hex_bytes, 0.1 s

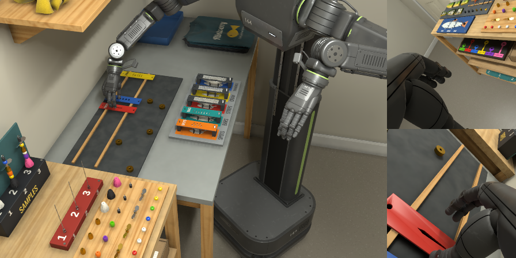R -341 1089 1387, 0 100 -3, -25 -3 -97, 48, tips 12 9 105, 20 70 106, 6 69 106, -8 34 55, -18 33 50. L 242 742 837, 0 100 0, 69 0 73, 81, tips 13 10 103, 18 -89 104, 3 -90 105, -11 -90 102, -24 -88 86. Base. Camera 1963, -1 67 74, 100 2 0

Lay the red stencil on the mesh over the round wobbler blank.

80080080080080080065B800800800800800800800800800800800800800800800800800800800800800000800800800800800800800800800800800800800800800800800800
